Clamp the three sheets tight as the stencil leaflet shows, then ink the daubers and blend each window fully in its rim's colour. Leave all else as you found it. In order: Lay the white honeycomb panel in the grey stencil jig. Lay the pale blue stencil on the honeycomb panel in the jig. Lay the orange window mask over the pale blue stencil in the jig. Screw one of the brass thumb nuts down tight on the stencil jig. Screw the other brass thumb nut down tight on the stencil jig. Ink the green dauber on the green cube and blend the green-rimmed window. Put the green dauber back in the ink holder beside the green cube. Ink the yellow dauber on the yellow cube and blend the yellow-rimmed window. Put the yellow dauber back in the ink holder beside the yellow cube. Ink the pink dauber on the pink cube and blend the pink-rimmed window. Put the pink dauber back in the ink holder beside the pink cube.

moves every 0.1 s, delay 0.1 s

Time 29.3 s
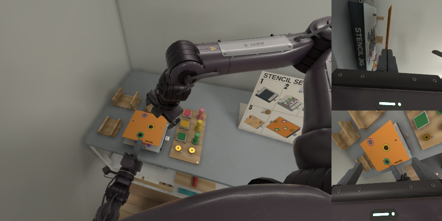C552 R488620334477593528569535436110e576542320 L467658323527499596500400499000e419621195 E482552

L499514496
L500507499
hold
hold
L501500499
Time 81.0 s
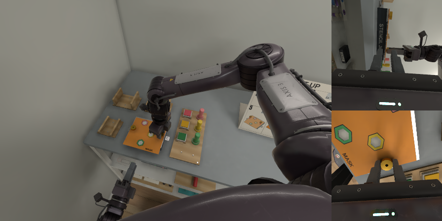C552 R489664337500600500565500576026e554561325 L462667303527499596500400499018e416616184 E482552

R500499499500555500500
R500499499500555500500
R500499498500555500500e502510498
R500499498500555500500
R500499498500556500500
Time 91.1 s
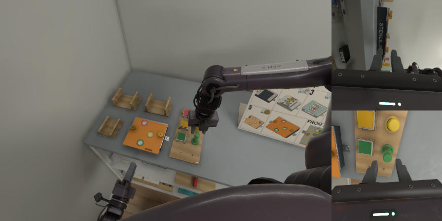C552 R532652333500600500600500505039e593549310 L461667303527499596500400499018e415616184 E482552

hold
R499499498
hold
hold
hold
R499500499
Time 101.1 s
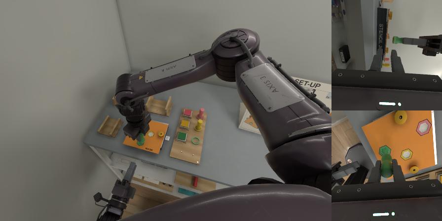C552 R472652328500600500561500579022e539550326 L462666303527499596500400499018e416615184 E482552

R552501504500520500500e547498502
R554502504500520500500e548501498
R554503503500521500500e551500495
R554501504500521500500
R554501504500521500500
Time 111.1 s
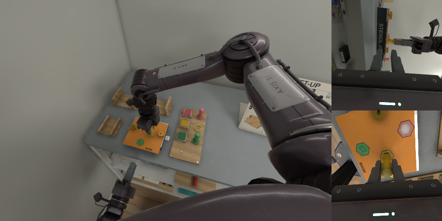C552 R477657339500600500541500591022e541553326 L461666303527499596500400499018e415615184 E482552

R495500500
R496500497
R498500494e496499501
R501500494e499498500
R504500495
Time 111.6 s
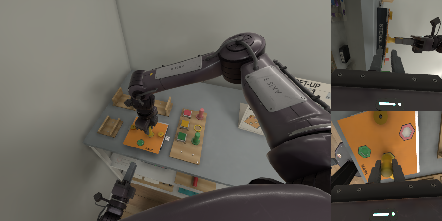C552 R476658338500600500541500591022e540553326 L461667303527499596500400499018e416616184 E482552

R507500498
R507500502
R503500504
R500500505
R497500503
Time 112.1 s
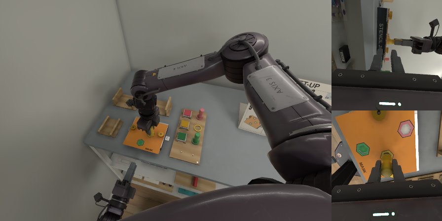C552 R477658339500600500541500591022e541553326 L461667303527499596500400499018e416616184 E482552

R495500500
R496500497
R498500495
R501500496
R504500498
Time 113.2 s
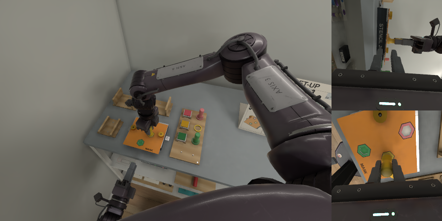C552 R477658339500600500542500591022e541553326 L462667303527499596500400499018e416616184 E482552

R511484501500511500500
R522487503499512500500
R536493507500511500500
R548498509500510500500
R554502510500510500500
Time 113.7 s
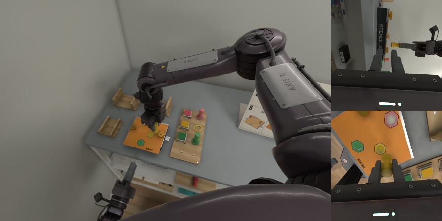C552 R489652341500600500560499580022e556550326 L462667303527499596500400499018e416616184 E482552

R555502511500510500500e544496492
R555502511500510500500
R555501511500510500500
R554502510500510500500
R552502510500509500500
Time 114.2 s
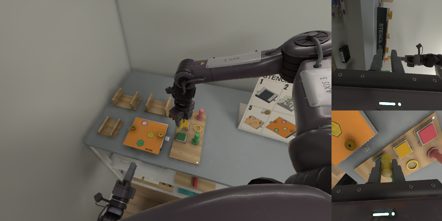C552 R518653348500600500574500567022e580550319 L461667303527499596500400499018e416616184 E482552

R544505508500508499500
R533510506500506499500
R518518503500503500500
R507523501
R501519499
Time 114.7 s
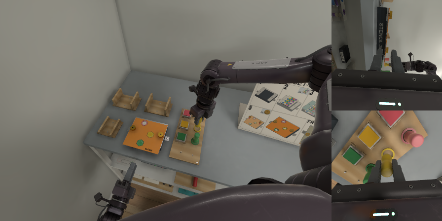C552 R536660352500600500581500558022e587553315 L461667303527499596500400499018e415616184 E482552

R499511499
R499504499
hold
hold
R500499499500501500518
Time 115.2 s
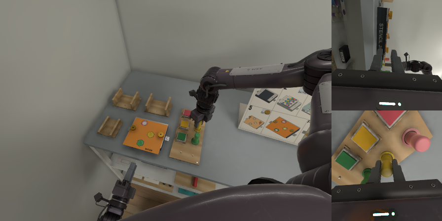C552 R536665352500600500581500558022e587555315 L461667303527499596500400499018e415616184 E482552

hold
hold
hold
hold
hold
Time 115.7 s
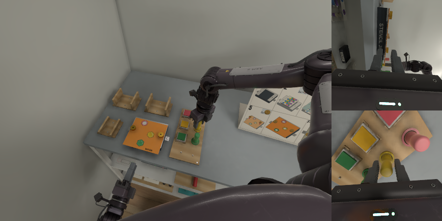C552 R536665352500600500582500558040e587555315 L461667303527499596500400499018e415616184 E482552

hold
hold
R499491499
R499482499e502489499
R500472500
R502467504
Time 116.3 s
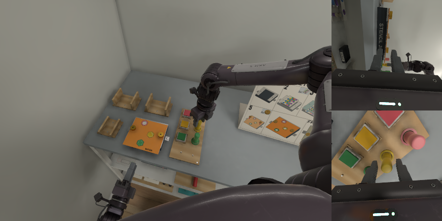C552 R536657352500600500582500558040e588551314 L461667303527499596500400499018e415616184 E482552

R505472517
R509483530
R510492535
R508498533
R505505521
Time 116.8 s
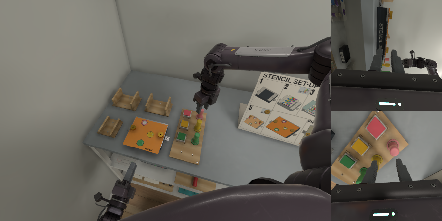C552 R541649367500600499582501558040e584548316 L461667303527499596500400499018e415616184 E482552

R503508508
R501506500
hold
hold
hold
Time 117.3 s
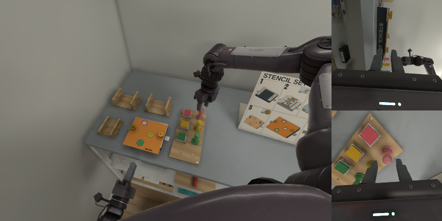C552 R541652369500600500582500558040e583549317 L461667303527499596500400499018e415616184 E482552

R500506499
R500513499
R500522499
R500526499501500500476
R500522498
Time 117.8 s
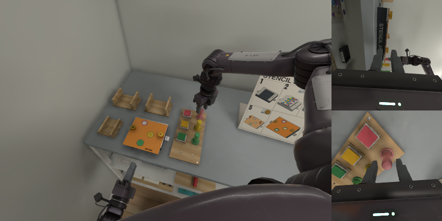C552 R541661369500600500582500558040e581554318 L461667303527499596500400499018e415616184 E482552

R500513499
R499505499
R499501498
hold
hold
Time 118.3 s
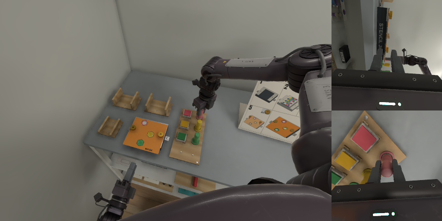C552 R542665370500600501582500558023e580555319 L461667303527499596500400499018e415616184 E482552

R500501498500500500492
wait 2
R500493499
R498485499
R492479501
R486480502
R472488506e477494511
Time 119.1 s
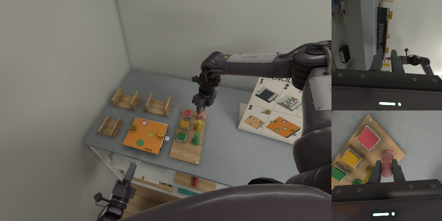C552 R538658370499600501582500558022e579552319 L461667303527499596500400499018e415616184 E482552

R463496509
R467503509
R478508505
R489509501500500500500
R498507499
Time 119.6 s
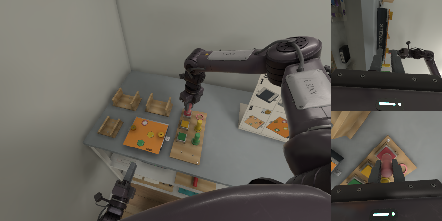C552 R525660374500600500582500558022e567554323 L462667303527499596500400499018e416616183 E482552

R501504499
hold
hold
hold
R501496498500498500500
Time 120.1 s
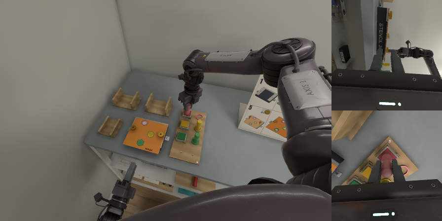C552 R525660375500600500582500558022e566555324 L461667303527499596500400499018e416616184 E482552

R500488498500497500500
R496479498500497500500
R490476495500496500500
R476483490500496500500
R463493486500497500500
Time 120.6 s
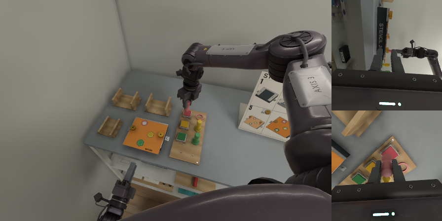C552 R519652373499600500578500563022e566550324 L461667303527499596500400499018e415616184 E482552

R453499483500497499500
R449500483500497500500
R449500482500497500500
R450499482500497500500
R450499482500497500500
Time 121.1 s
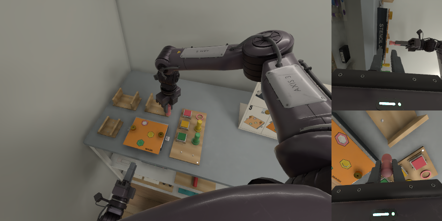C552 R493652363500600500574500567022e549552326 L461667303527499596500400499018e416616184 E482552

R450499482500497500500
R453499484501497501500
R459500486501497501500
R472507490
R484514493500499500500
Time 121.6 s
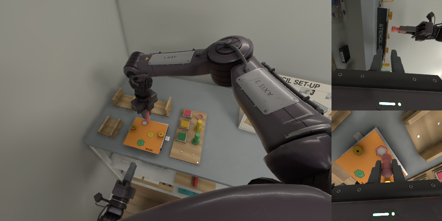C552 R470653356500600500571500571022e531555324 L462667303527499596500400499018e416616184 E482552

R494515497
R499511499
R500506499
R499501498
R501501496
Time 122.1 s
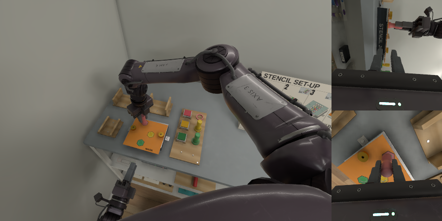C552 R467658355500600500570500571022e527558323 L462667303527499596500400499018e416616184 E482552

R503501496
R506501498
R507501500
R505501503
R502501504
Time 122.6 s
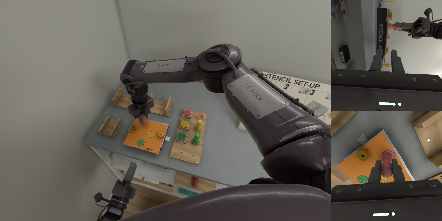C552 R468658355500600500570500571022e528558324 L462667303527499596500400499018e416616184 E482552

R499501503
R497501501
R496501499
R496501497
R498501495
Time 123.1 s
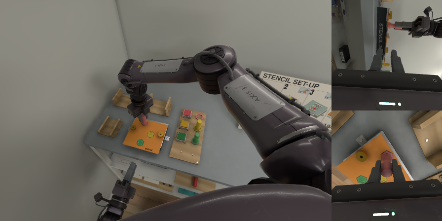C552 R467658356501600500570499571022e526559323 L461667303527499596500400499018e415616184 E482552

R501501494e504497502
R505501497
R507501500
R506501502
R502501504
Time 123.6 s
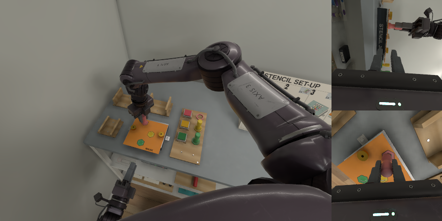C552 R468658355500600500570500571022e528557324 L462666303527499596500400499018e416616184 E482552

R499501503
R496501501
R496501498
R496501496
R498501495
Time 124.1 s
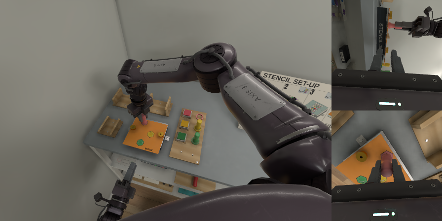C552 R467658356501600501570499571022e526557323 L461666303527499596500400499018e415616184 E482552

R503501495
R505501497
R506501499
R505501503
R503501504
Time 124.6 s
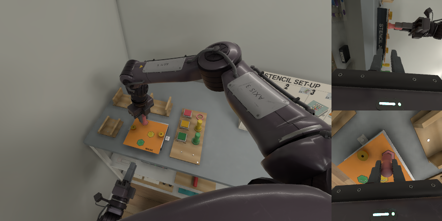C552 R468658356500600500570500571022e528557324 L462666303527499596500400499018e416616184 E482552

R499501503
R496501501
R496501499
R496501497
R498501497
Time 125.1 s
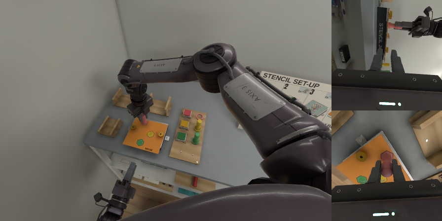C552 R467658356501600501570499571022e525557323 L461666303527499596500400499018e415616184 E482552

R501501498
hold
hold
hold
R502493499
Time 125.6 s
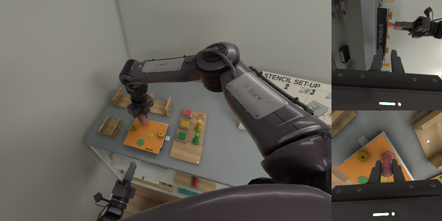C552 R467658356500600500570500571022e527557323 L462666303527499596500400499018e416616184 E482552

R504485499
R513483501500501500500
R525487504500502500500
R539493506500503500500
R550498508500504500500
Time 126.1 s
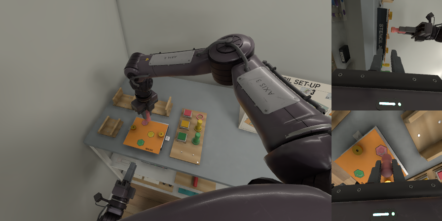C552 R478652357500600501572499569022e538553326 L462666303527499596500400499018e416616184 E482552

R556501510500504500500
R557502510499503500500
R556501509500503500500
R555501509500504500500
R556501509500504500500
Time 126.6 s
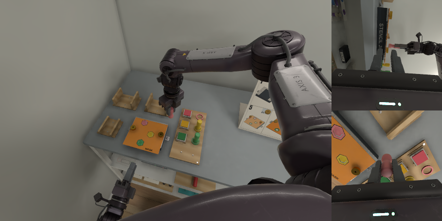C552 R507653363500600500577500564022e563551324 L461666303527499596500400499018e415616184 E482552

R556501510500503500500e534495491
R554501510500503500500
R552502509500504499500
R545505507500503499500
R535510505500502500500
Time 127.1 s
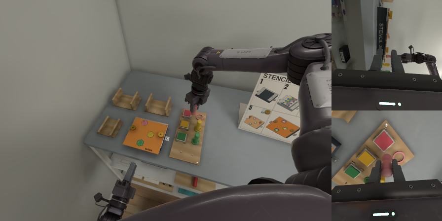C552 R536655369500600500581500559022e579550319 L461667303527499596500400499018e415616184 E482552

R520518503
R507523501
R500519499
R499511498
R499504498
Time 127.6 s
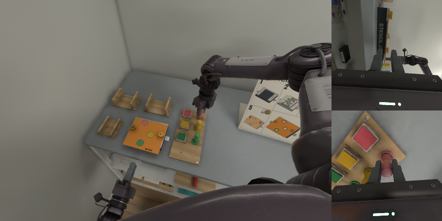C552 R541664369500600500581500558022e580555319 L461667303527499596500400499018e415616184 E482552

hold
hold
hold
R500499499500500500518
hold
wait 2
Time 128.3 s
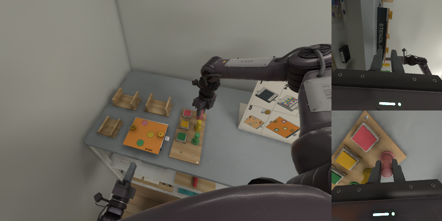C552 R541665369500600500581500558022e579555319 L461667303527499596500400499018e415616184 E482552

hold
hold
R499499499
hold
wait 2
R500493499500503500500
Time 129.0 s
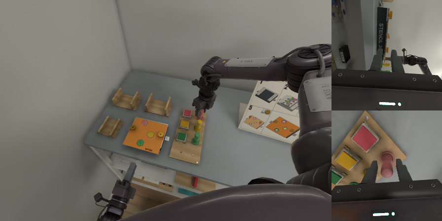C552 R541665370500600500581500558040e579555319 L461667303527499596500400499018e415616184 E482552

R500484499500506500500
R500472499500511500500
R498463497500515500500
R492460493500516500500
R484464488500514500500e502484498
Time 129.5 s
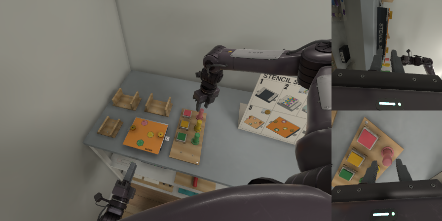C552 R540650369499600500592500539040e584550316 L461667303527499596500400499018e415616184 E482552

R473469482500513499500e497488501
R464473477500512499500e491491504
R461475475500511500500e488488505
R462476476500510500500e482479506
R467478478499509500500e482478505
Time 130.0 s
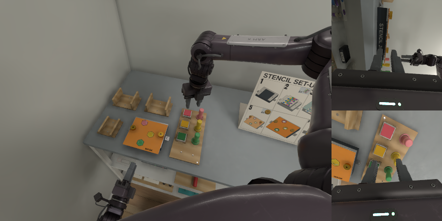C552 R522635358500600501598500518040e580541318 L461667303527499596500400499018e415616184 E482552

R473482481499508500500e485485504
R482488486500505500500e489491503
R489492492500503500500e492493502
Re495496501
R499499498
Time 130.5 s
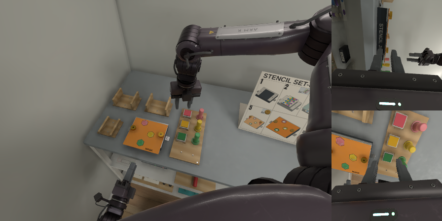C552 R513629352500600500600500509040e575536319 L461667303527499596500400499018e416616184 E482552

hold
hold
hold
hold
hold
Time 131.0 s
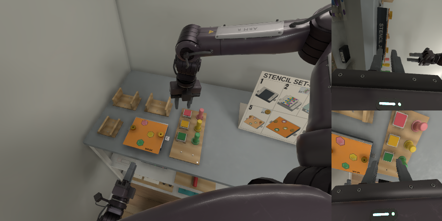C552 R513629352500600500600500510040e575536319 L461667303527499596500400499018e415616184 E482552

hold
hold
hold
hold
hold
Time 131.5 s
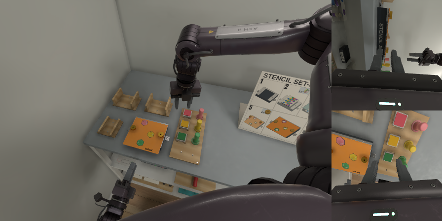C552 R513629352500600500600500510040e575536319 L461667303527499596500400499018e415616184 E482552

done
